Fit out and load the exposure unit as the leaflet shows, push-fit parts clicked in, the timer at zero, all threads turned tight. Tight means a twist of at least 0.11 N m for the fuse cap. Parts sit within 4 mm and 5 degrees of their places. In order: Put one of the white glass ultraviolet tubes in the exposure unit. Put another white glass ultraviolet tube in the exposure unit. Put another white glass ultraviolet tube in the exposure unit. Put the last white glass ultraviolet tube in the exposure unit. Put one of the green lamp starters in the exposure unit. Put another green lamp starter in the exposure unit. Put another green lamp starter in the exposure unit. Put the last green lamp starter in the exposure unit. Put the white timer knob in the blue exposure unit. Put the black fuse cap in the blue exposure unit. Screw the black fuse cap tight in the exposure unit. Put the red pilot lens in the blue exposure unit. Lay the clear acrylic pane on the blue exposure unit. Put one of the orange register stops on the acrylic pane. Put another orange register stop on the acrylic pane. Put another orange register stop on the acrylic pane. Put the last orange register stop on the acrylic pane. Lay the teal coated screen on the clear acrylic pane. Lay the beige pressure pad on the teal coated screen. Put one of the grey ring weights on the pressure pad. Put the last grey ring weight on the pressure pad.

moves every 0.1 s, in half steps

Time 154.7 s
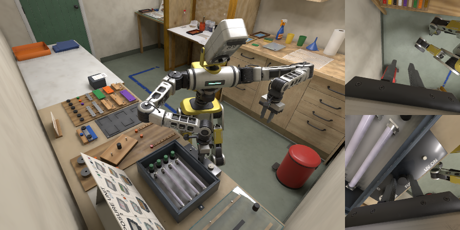C539 R539711417500600500493500600034e470648436 L628675454500600500448500585033e683625500

R496476494
R495458492
R491440487e494468502
R489432485e494464504
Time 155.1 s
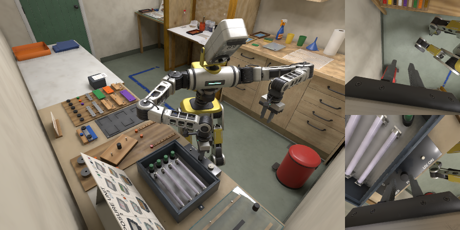C539 R538702415500600500493500600034e469644436 L628675454500600500448500586033e683625500

R491432485e494468504
R491432485e496468504
R489430485e498468504
R485432487500498500500
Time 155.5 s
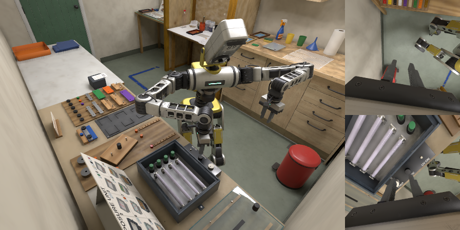C539 R536687411500600500493500600034e468637437 L628675454500600500448500585033e683625500

R481434491500496500500
R468440496500492500500
R456452505500486500500
R439470516500480500497
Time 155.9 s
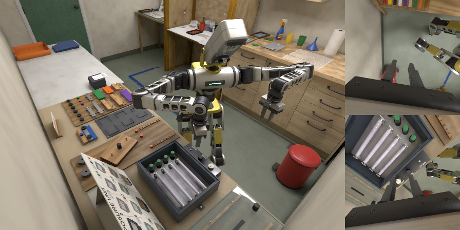C539 R530675410501600500488500599034e464632440 L628675454500600500448500585033e683625500

R424492529500474502500
R415514539500470502500
R413532545502466500500
R415544549502466500500
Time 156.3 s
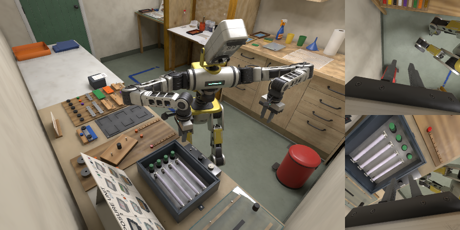C539 R511676419500600500465500594031e449636453 L628675454500600500448500586033e683626500

R417552549500468500500
R419554549500468500500
R419554549502468502500
R419554549500468502500
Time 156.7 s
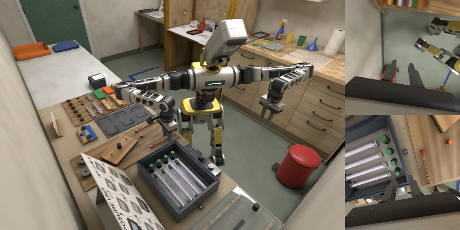C539 R493687430500600500443500582031e436642473 L628675454500600500448500585033e683626500

R421554549500468500500
R425556547500472500500
R433560542500478500500
R450558533502484500500
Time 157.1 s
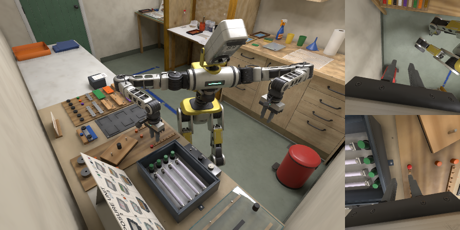C539 R478698439500600500428500570031e430643496 L628675454500600500448500585033e683626500

R469546520
R485530509
hold
hold
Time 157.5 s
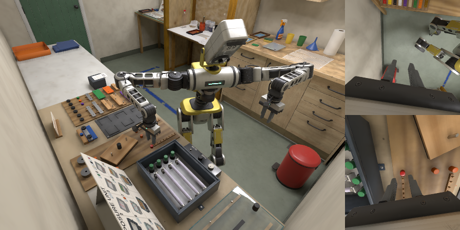C539 R472707443500600501425500566031e430643500 L628675454500600500448500585033e683625500

hold
hold
hold
R500510500
R500522500
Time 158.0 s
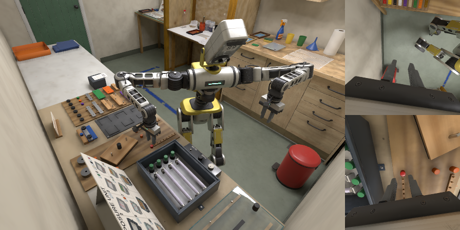C539 R472708443500600500425500566031e430643500 L628675454500600500448500586033e683625500

R498536500
R500544500
R500542500
R500536500498500500491
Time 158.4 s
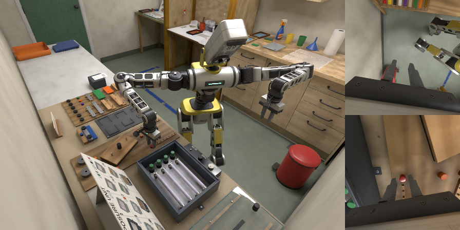C539 R472717443500600500425500566029e430643498 L628675454500600500448500586033e683625500

R500522500
R500508500
R500502500
hold
hold
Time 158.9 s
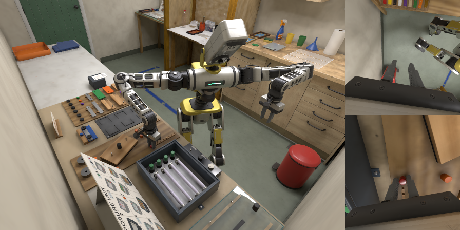C539 R472719443500600500425500566022e430643497 L628675454500600500448500586033e683625500

R500500500500500500496
hold
hold
hold
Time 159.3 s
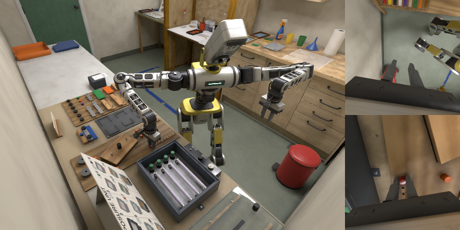C539 R472719443500600500425500566018e430643497 L628675454500600500448500585033e683625500

R500500500500500500482
hold
hold
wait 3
R502484498
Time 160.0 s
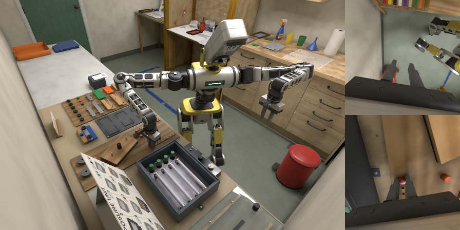C539 R472719443500600500425500566017e430643497 L628675454500600500448500585033e683625500

R504468496
R508452495
R513440491
R525440490500496500500
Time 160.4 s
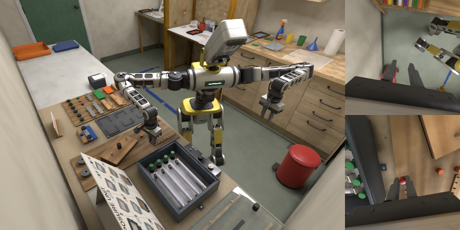C539 R474709441500600500425500566017e430643498 L628675454500600500448500585033e683625500

R539448484500492500500
R561454480502490500500
R582460475502486500500
R592470476500482500500e526498397
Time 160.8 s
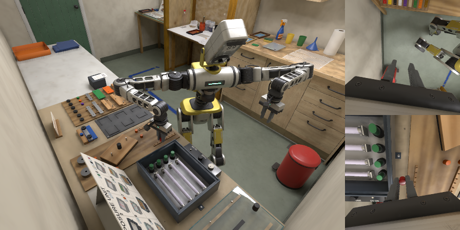C539 R487699437500600500420500560017e432644484 L628675454500600500448500585033e683625500

R598478478500480500500e537492394 Le498494500
R601486480500480500500e549490393
R601492482500482500500
R603500488500482498500
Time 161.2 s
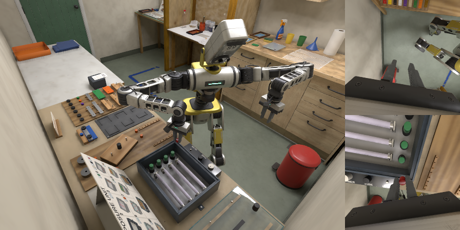C539 R512695432499600500411499546017e443642461 L628675454500600500448500585033e683625500

R599512492500482498500
R580532495500484500500
R558548498500490500500
R530548498498496498500
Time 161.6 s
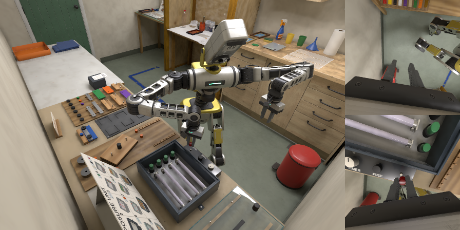C539 R528703431499600500407499537017e456644445 L628675454500600500448500586033e683625500

R510538499
R500522500
hold
hold
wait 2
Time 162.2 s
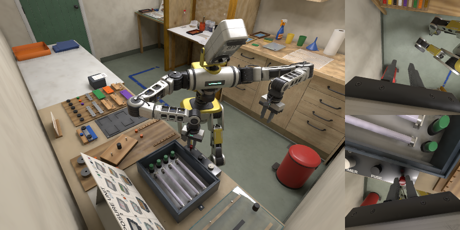C539 R528707431500600500407500537017e457647445 L628675454500600500448500585033e683625500

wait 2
R500508500
R498516500
R498516500
R500512500
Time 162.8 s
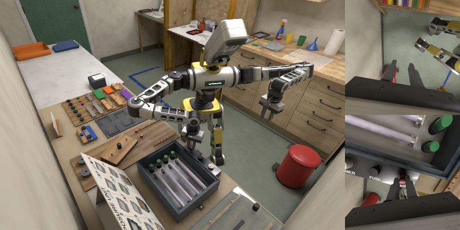C539 R528709431500600500407500537017e457648445 L628675454500600500448500585033e683625500

R500510500
R500510500
R500508500
hold
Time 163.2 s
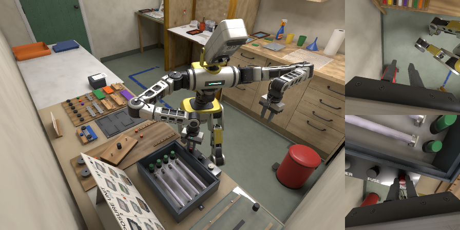C539 R528711431500600500407500537017e457649445 L628675454500600500448500585033e683625500

hold
hold
R500506500
R500514500
R500518500
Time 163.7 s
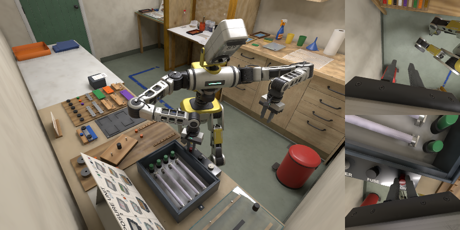C539 R528712431500600499407500537017e457649445 L628675454500600500448500586033e683625500

R500522502
hold
hold
hold
R500508502
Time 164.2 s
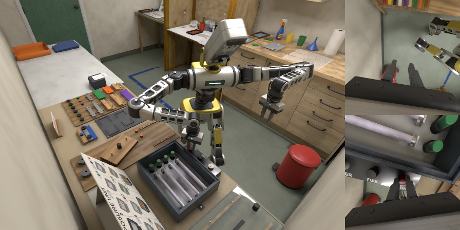C539 R528712431500600499407500537017e457649445 L628675454500600500448500586033e683625500

R500498500e502490498
R500494500e498490500
hold
hold
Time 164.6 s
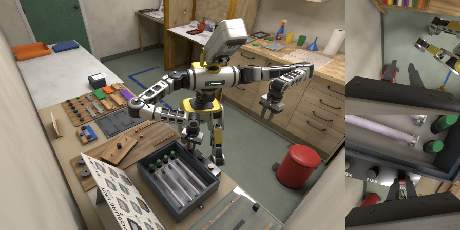C539 R528712431500600500407500537017e457649445 L628675454500600500448500585033e683625500

hold
hold
R500494500500500500510
hold
hold
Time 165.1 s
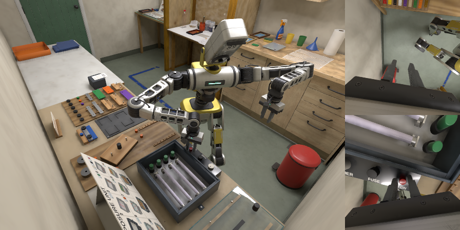C539 R528711431500600499407500537027e457648445 L628675454500600500448500586033e683625500

R500500502
R500496502
R502486504
R503470508
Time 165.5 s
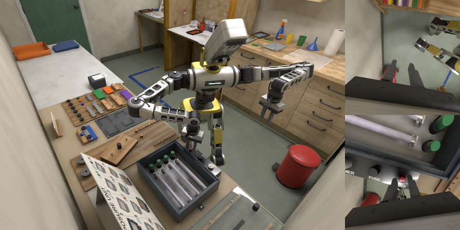C539 R528709432500600500407500537027e457648445 L628675454500600500448500586033e683625500

R503454510
R503446510500500500519
R503444508
R500440502
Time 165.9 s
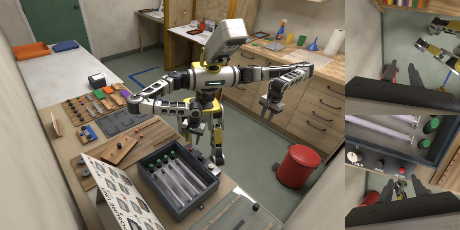C539 R529697434500600499407500537046e457643445 L628675454500600500448500585033e683625500

R498434494
R497444490
R497466488
R497486490
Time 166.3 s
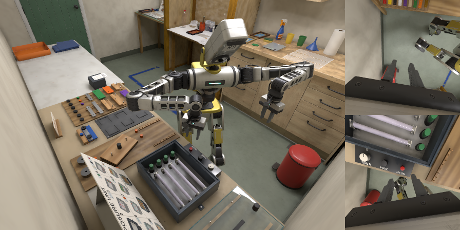C539 R528687432500600500407500537046e457639445 L628675454500600500448500585033e683625500

hold
hold
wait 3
B500500503
B500500511
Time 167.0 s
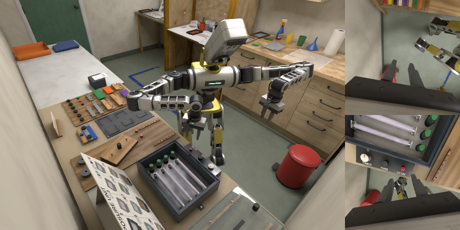C539 R528686431500600500407500536046e457639444 L628675454500600500448500585033e683625500

B500500524
B500500536
L502500502 B500500547
R502500500 B500500557
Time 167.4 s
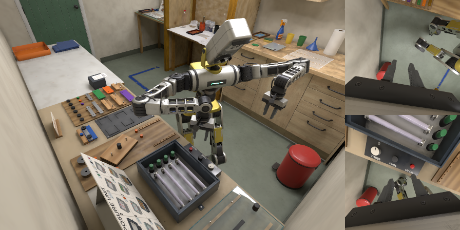C539 R540687428500600500403500525046e466639435 L636675463500600500438500578033e685625514

R502500500500498500500 B500500565
B500500570
B500500574
B500500575
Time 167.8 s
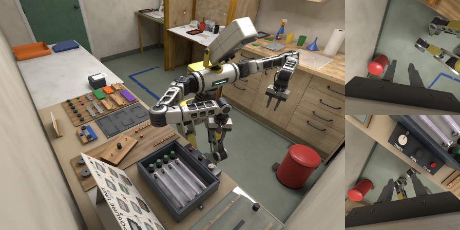C539 R561687427500600500400500502046e487639417 L648675482500600500422500563033e685625541

B500500574
B500500572
B500500567
B500500560
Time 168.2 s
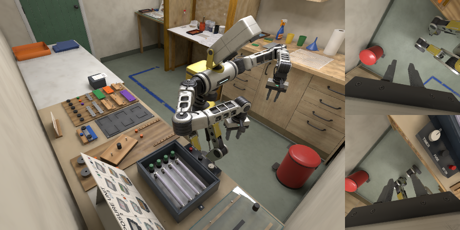C539 R582686430500600500402500481046e512639404 L654675502500600499411500545033e678625568

L500500500 B500500551
B500500540
B500500528
L500500498 B500500516
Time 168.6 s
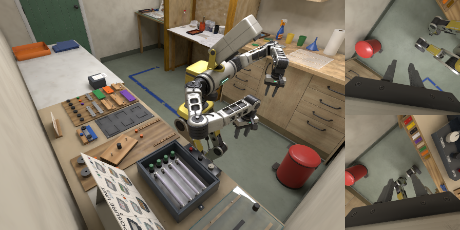C539 R592686433500600500405500470046e528639400 L656675513500600499406500534033e671625584

R498500498500502500500
hold
hold
hold
hold
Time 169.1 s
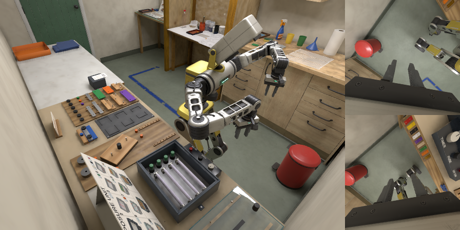C539 R592686433500600500404500471046e529639399 L656675513500600500406500534033e670625584

hold
hold
R501498486500498500500
R500498468500496500500
R500500438500492500500
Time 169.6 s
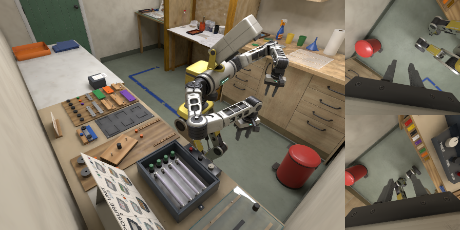C539 R592686428500600500405500468046e527639399 L656675514500600500406500534033e670625584

R501504414500488500500
R502506402500486500500
R502506398500486500500
R502506396500486500500
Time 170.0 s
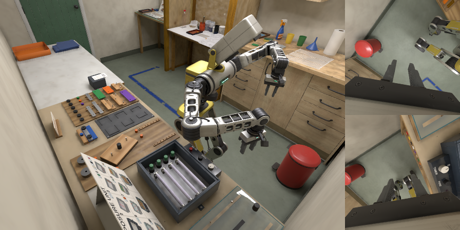C539 R593687406500600501409500459046e522641400 L656675513500600500406500534033e670625584

R502506396498486500500
R502506396498486500500
R502508396498484500500
R502508396498484500500
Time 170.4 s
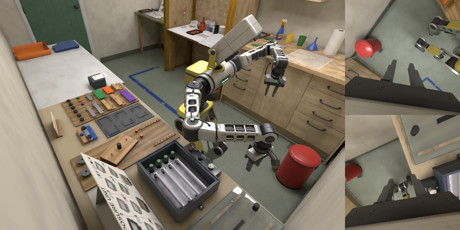C539 R593689383500600501414500449046e523642400 L656675513500600500406500534033e670625584

R504510398498486500500
R504512400498486500500
R504514404500486500500
R501518414498490500500
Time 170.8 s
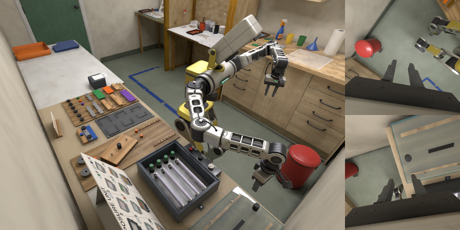C539 R593692362499600501420500440046e531642399 L656675513500600500406500534033e670625584

R501526426498492498500
R501530448498494498500
R502528472
R503518490
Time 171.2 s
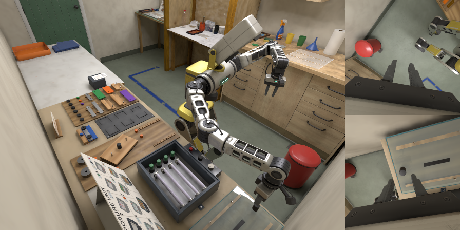C539 R593697352500600501422501438046e539644400 L656675513500600500406500534033e670625584

hold
hold
hold
hold
R500516500
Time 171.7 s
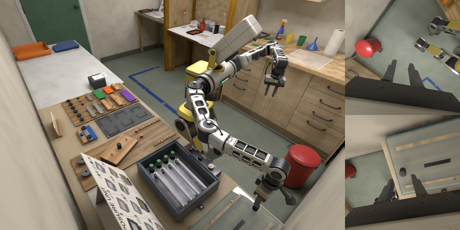C539 R593698352500600500422500438046e539645400 L656675513500600500406500534033e670625584

R500536500
R500552500
R500558500
R500556500
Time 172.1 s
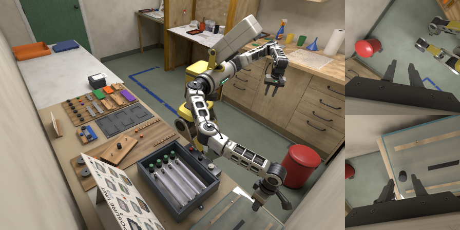C539 R593706352500600500422500438046e539649400 L656675513500600500406500534033e670625584

R500550500500500500482
R500530500
R500512500
hold
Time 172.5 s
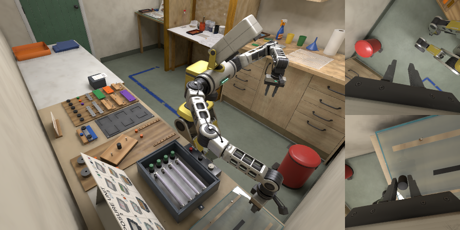C539 R593715352500600500422500438028e540652400 L656675513500600500406500534033e670625584

hold
R500500500500500500496
hold
R500500500500500500476
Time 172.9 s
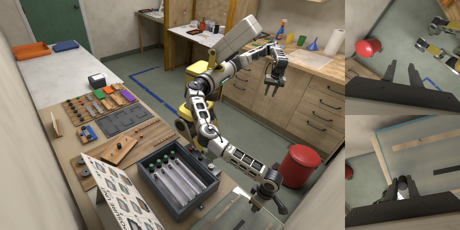C539 R593715352500600500422500438024e540652400 L656675513500600500406500534033e670625584

hold
hold
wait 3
R500482500
R500464502
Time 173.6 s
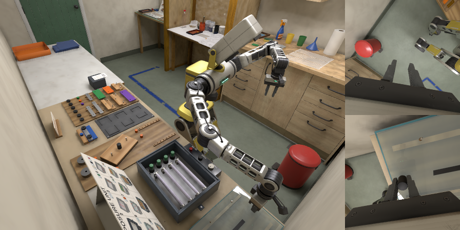C539 R593715352501600501422501438023e540652400 L656675513500600500406500534033e670625584

R496442502498502502500
R494428504496504504500e486460495
R482426505496510504500
R465434508498518504500
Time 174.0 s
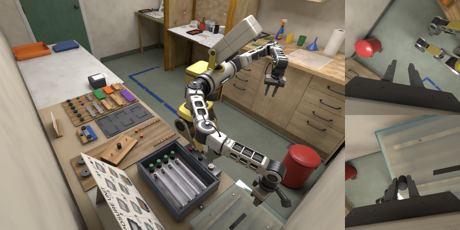C539 R591701353501600500419501441023e535645399 L656675513500600500406500534033e670625584

R451442509500528504500
R445446511500532502500
R441454512498534502500
R441462512498534504500
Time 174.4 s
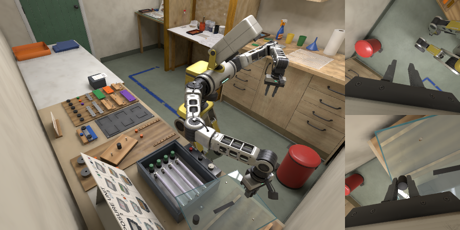C539 R580690356501600500407501462024e522641400 L656675513500600500406500534033e670625584

R443468511500536504500
R443474513500536504500
R443478513500534504500
R445480513500534504500
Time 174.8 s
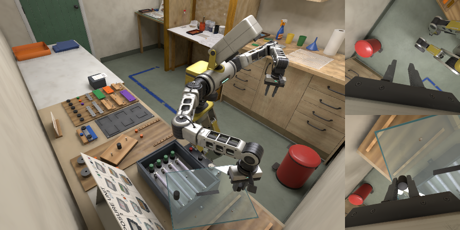C539 R567684358501600500401501490024e510640402 L656675513500600500406500534033e670625584

R447482513500534504500
R447484515500534504500
R449488515500534504500
R449490513500534504500
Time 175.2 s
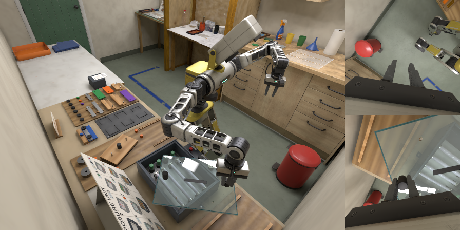C539 R556682361501600499401501517024e500641406 L656675513500600500406500534033e670625584

R449492513502536504500
R449492515502536504500
R449494515502534504500
R449496515502534504500
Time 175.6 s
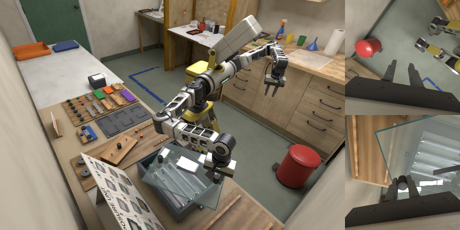C539 R546681364501600499409502541024e491642410 L656675513500600500406500534033e670625584

R449498517502534504500
R449500517502534504500
R449504515502536504500
R449512515504534504500
